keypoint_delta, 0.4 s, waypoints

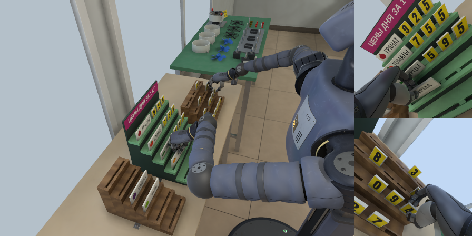R 197 838 1256, -18 96 20, -92 -24 32, 19, tips 15 30 124, 24 63 126, 6 64 125, -10 40 66, -22 39 59. L -29 803 730, -15 99 -7, 92 11 -37, 1, tips 15 -38 124, 24 -53 126, 6 -55 125, -10 -42 56, -22 -42 51. Base. Camera 1729, -3 64 76, 100 4 0

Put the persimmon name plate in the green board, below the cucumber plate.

R500500500505500499496498502t500500500i500500499m500500500r500500500l500501500 L498499501501499501508501496t504479492i498510496m499508496r500501500l500500500 B500500500
